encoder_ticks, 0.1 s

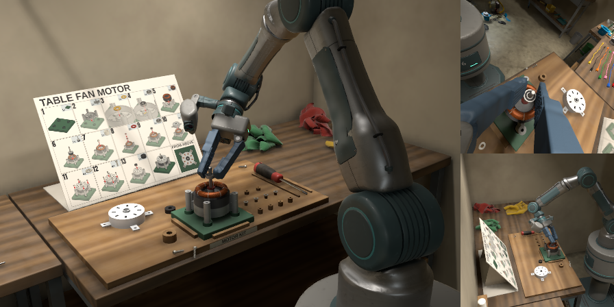R joints 10 30 100 36 87 27, 486 70 139, -36 66 -66, 81 58 14, 20. Torso joints 52. Base. Camera -441 611 579, 78 -51 -35, -56 -83 -2
2159,2387,3180,2460,3035,2354,20,52,0,0,2048

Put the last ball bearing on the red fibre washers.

2160,2389,3177,2460,3036,2354,35,52,0,0,2048
